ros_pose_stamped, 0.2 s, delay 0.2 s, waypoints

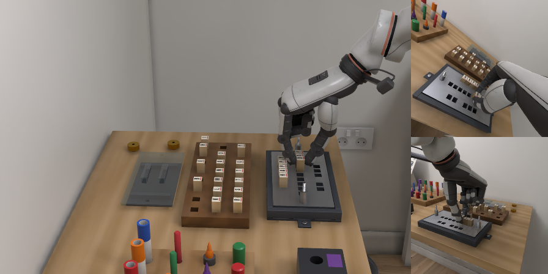R 299 -406 57, 6 -4 -100, 92 -38 7, 1, tips 21 51 176, 23 83 178, 10 64 90, -15 61 79, -31 60 72. Base. Camera 781 586 642, -25 -86 -44, -96 28 -2
pose: {position: {x: 0.2988, y: -0.4065, z: 0.0568}, orientation: {x: 0.832, y: 0.554, z: 0.013, w: 0.031}}
gripper: {position: 0.0013}
thumb: {thumb_x: 0.0212, thumb_y: 0.0508, thumb_z: 0.1759}
index: {index_x: 0.0231, index_y: 0.0829, index_z: 0.1777}
middle: {middle_x: 0.0095, middle_y: 0.0639, middle_z: 0.0895}
ring: {ring_x: -0.0148, ring_y: 0.0612, ring_z: 0.0793}
little: {little_x: -0.0315, little_y: 0.0595, little_z: 0.0721}
base: {forward: 0.0000, left: 0.0000, turn_left: 0.000}

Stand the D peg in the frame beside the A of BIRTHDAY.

pose: {position: {x: 0.2984, y: -0.4067, z: 0.0518}, orientation: {x: 0.830, y: 0.557, z: 0.012, w: 0.027}}
gripper: {position: 0.0000}
thumb: {thumb_x: 0.0223, thumb_y: 0.0616, thumb_z: 0.1727}
index: {index_x: 0.0239, index_y: 0.0730, index_z: 0.1746}
middle: {middle_x: 0.0095, middle_y: 0.0639, middle_z: 0.0894}
ring: {ring_x: -0.0151, ring_y: 0.0617, ring_z: 0.0789}
little: {little_x: -0.0304, little_y: 0.0585, little_z: 0.0729}
base: {forward: -0.0005, left: 0.0002, turn_left: 0.000}
